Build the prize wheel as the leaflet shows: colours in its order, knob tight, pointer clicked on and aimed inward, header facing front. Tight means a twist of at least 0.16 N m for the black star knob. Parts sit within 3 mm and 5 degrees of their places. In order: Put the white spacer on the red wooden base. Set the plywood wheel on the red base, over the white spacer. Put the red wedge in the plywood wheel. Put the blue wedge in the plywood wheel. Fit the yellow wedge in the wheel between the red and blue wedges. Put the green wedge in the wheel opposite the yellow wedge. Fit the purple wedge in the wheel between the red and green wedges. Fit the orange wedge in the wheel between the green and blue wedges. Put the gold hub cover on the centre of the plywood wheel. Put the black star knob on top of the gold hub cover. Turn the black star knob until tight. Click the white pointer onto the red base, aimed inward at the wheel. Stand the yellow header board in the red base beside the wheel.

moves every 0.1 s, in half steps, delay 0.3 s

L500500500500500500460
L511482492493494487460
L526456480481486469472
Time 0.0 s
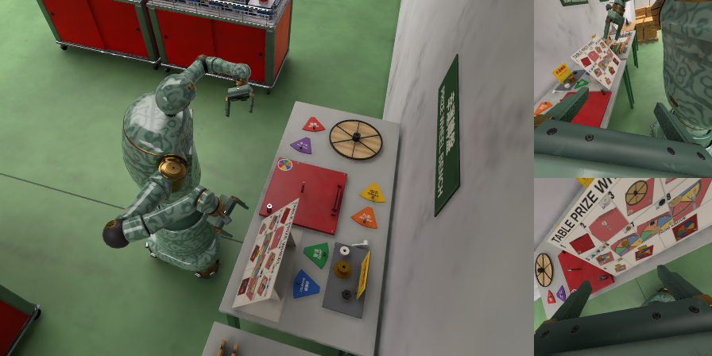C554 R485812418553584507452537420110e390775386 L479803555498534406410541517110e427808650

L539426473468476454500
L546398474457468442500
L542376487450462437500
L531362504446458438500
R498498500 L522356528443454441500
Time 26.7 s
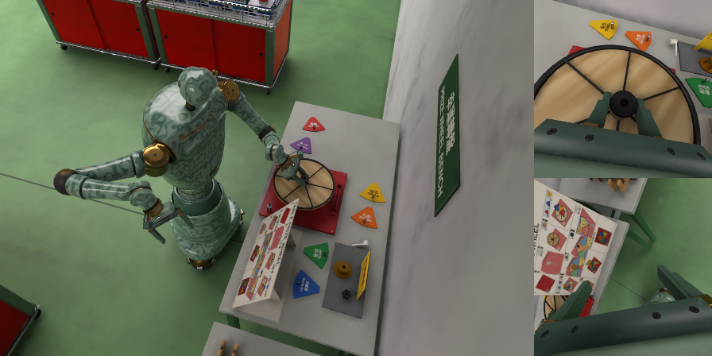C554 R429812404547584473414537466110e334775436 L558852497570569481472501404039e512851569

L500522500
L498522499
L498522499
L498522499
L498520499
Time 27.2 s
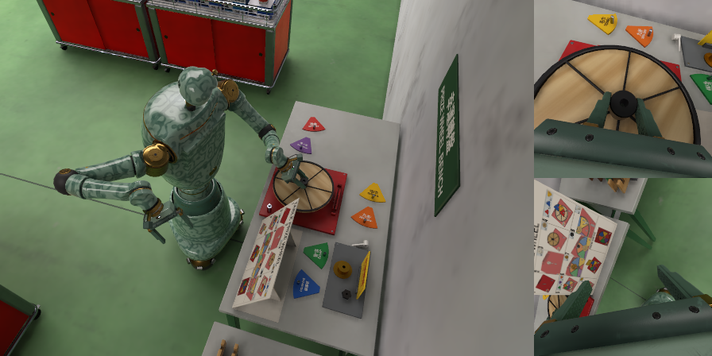C554 R429812404547584473414537466110e334775436 L558857497570569480472501404039e512852572

L498518499
L498514499
L498510499
L498506499
L498502499
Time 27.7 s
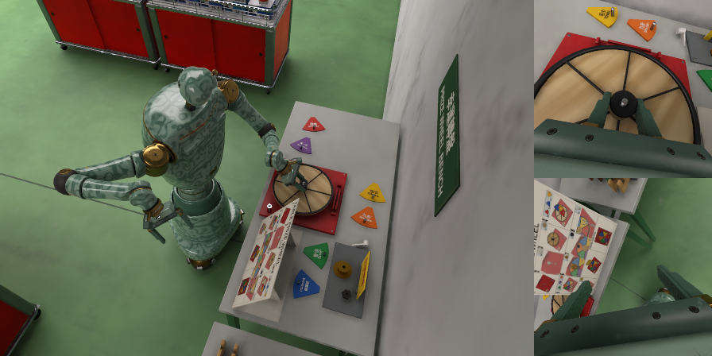C554 R429812404547584473414537466110e334775436 L558864497570569480472501404039e511852575

hold
hold
L500502500500500500526
L500500500
L499496502
L497488501
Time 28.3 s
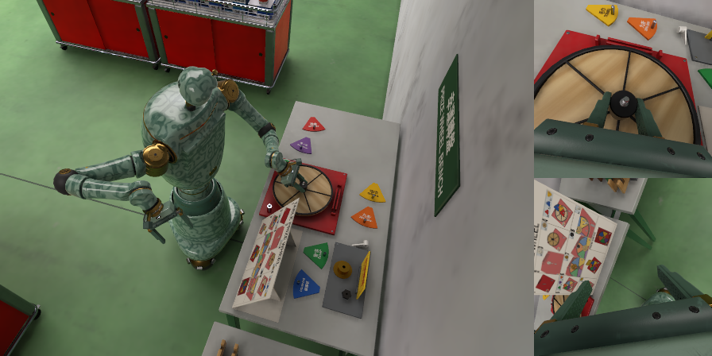C554 R429812404547584473414537466110e334775436 L558865497570569480472501404039e511852575

L495470503
L496448507500502500500
L504428520502510501500
L517418537502516501478
L529424564500522500500
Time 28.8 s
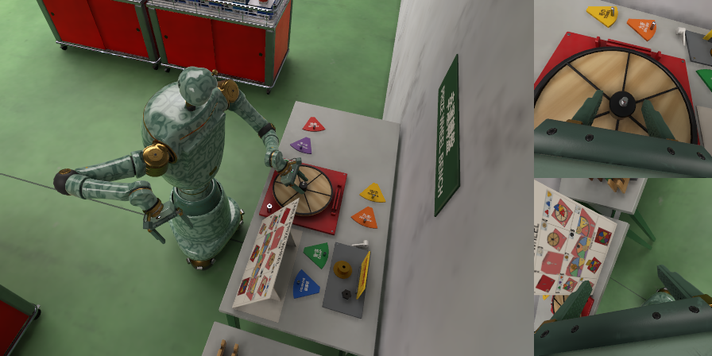C554 R429812404547584473414537466110e334775436 L558862497570568480472501404065e511852575

L532440587500524500500
L531456603500522500500e515466619
L529472611499518502500e497464630
L525486616499514502500e481462633
L523494620e467458632
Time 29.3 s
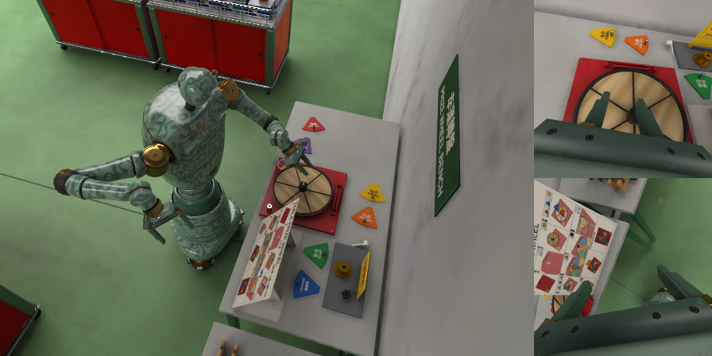C554 R429812404547584473414537466110e334775436 L563844510566569470457501410043e517846586

L520502623502500501500e453458621
L516506621502496501500e441460609
L513514620501490503500e432470591
L512518622501482503500e427488568
L510522623501474503500e424510544
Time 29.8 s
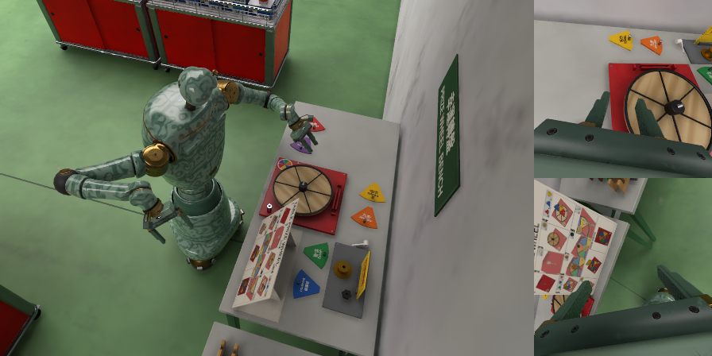C554 R429812404547584473414537466110e334775436 L569840541562569463448501414043e511836621

L506528626501464503500e424524525
L503534630503452505500e430530513
L498538626502442507500e442530502
L493544616502434507500e458528494
L489550602501430509500e473528487
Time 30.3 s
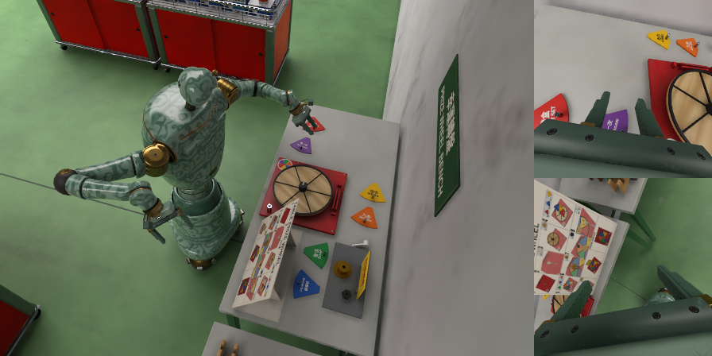C554 R429812404547584473414537466110e334775436 L572845573566570475464500407043e491835637

L490552575500440506500
L494550549501456504500
L496534524501476503500
hold
hold
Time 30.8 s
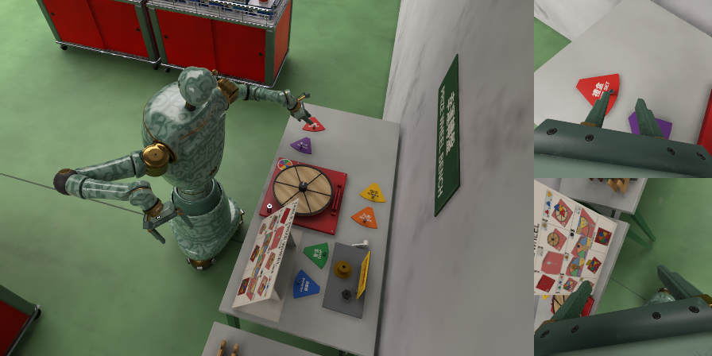C554 R429812404547584473414537466110e334775436 L570856601566575511517500401043e480842636

hold
L509514503
L519528506499498502500
L527540509
L528542509
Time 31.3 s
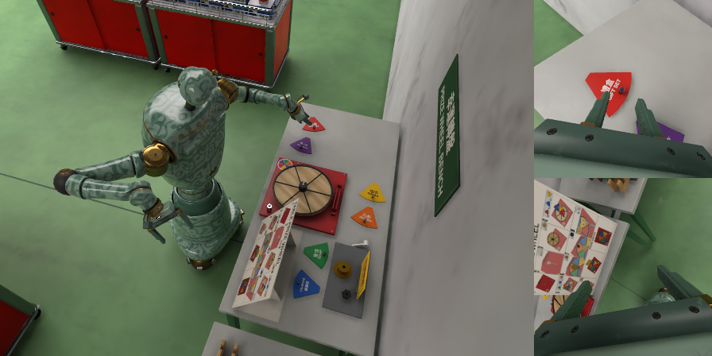C554 R429812404547584473414537466110e334775436 L570860604563575518527500404043e480843634

L525540508
L523534508e503508491
L517528506
L513522504
L509514503
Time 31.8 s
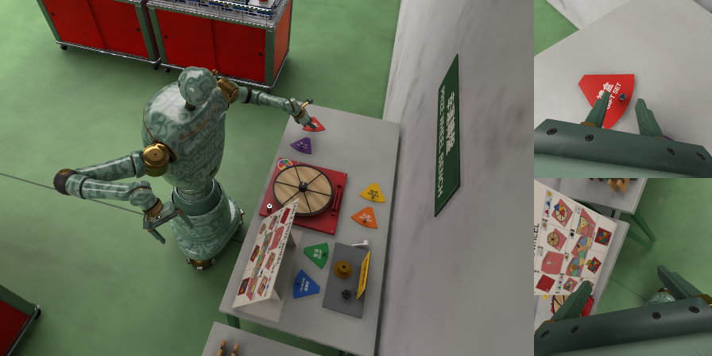C554 R429812404547584473414537466110e334775436 L576870606562576519528500404043e482844633

L506508502500500500460
L502504501500500500460
L500502500500500500468
hold
hold
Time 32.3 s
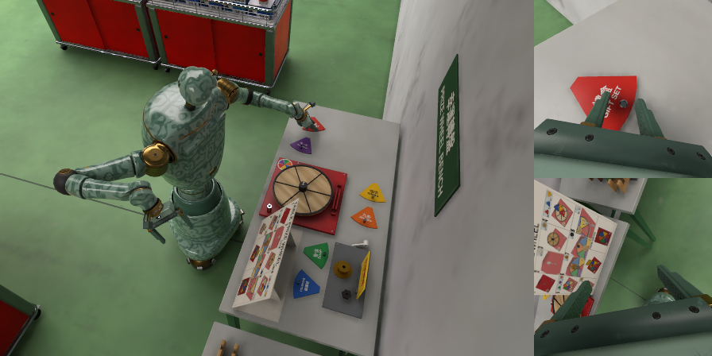C554 R429812404547584473414537466110e334775436 L580875607562576518528500404032e483845632

hold
hold
L509480492
L516458478
L518444445500502500500
L514442414501506498500e555508461
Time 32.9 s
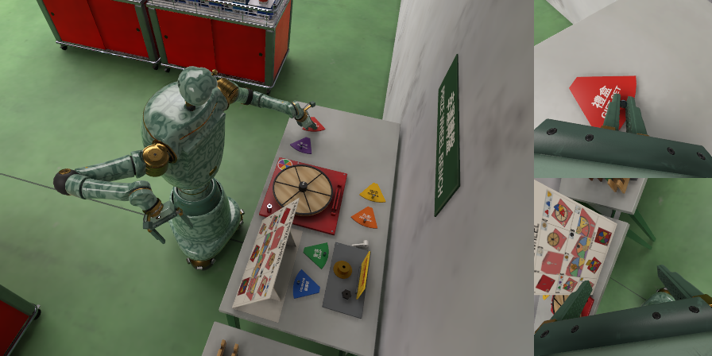C554 R429812404547584473414537466110e334775436 L580875607562576518528500404011e483845632

L499448394501512498500e552516452
L483456385498516499500e542518451
L468460382498522499500e533518450
L459464383500526500500e528518448
L451470382500528500500e522520446
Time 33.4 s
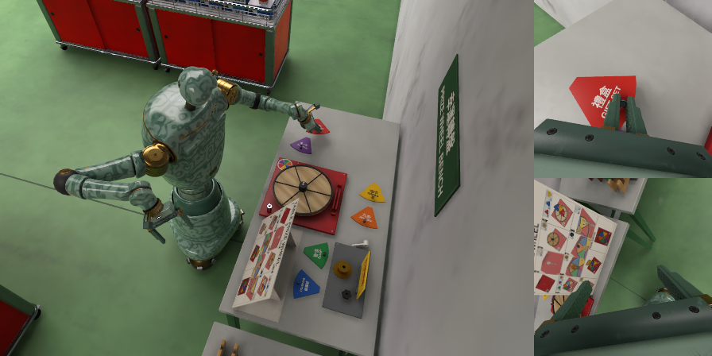C554 R429812404547584473413537466110e334775436 L582862587564576515522501403011e495846625

L446474383497530501500e519520443
L441476386497532501500e515520442
L437478386500536500500e514520439
L432482387500538500500e510518438
L429484390499538502500e508516437
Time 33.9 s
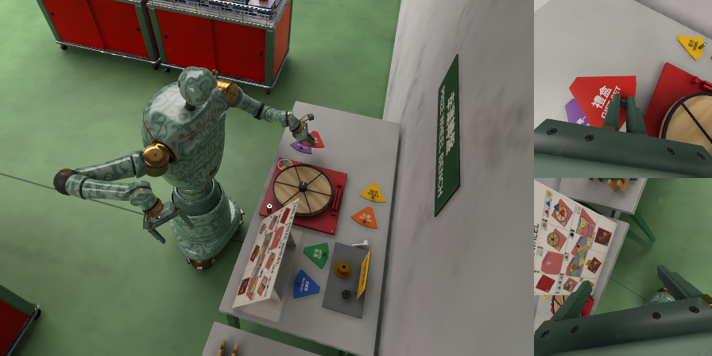C554 R429812404547584473413537466110e334775436 L570854556566576499498500400011e502851610

L427486389499540502500e508514439
L425488389499544502500e506510439
L425494391497546501500e504506444
L423498390498550499500e504504449
L421506389500554500500e506502456
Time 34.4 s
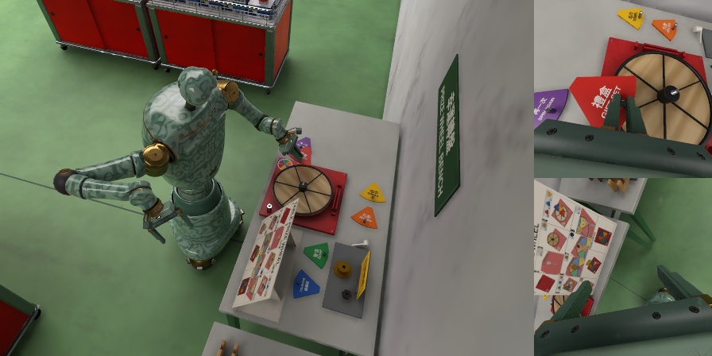C554 R429812404547584473413537466110e334775436 L552849526561576477464501407011e505855593

L424512393499556502500e506498464
L436526407497554501500e503498480
L451538425497548501500e499502496
L473548453497534501500e494504511
L489546477497520501500e491504520
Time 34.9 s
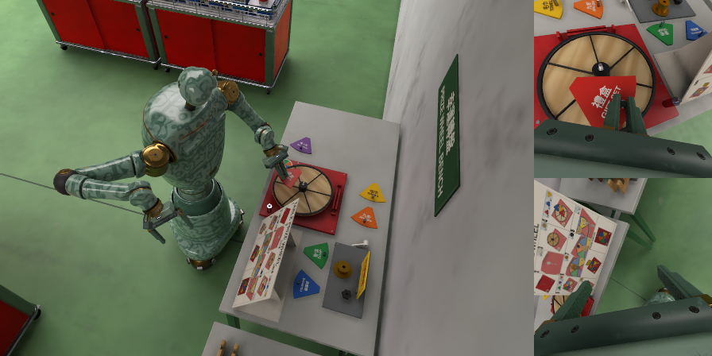C554 R429812404547584473414537466110e334775436 L532850497544576451425501434011e506856580

L498532493e492504516
L500512500500502500500e496502507
hold
hold
L505506504501502498500
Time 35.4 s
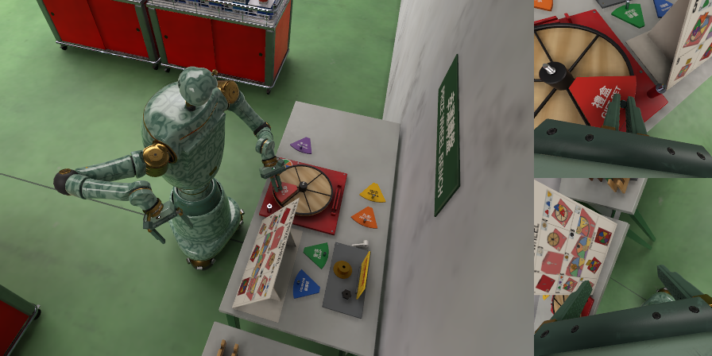C554 R429812404547584473414537466110e334775436 L527860488532575442413500451011e505857581

L509512505503502499500
L505514504
L502512501
L500512500
L499510502
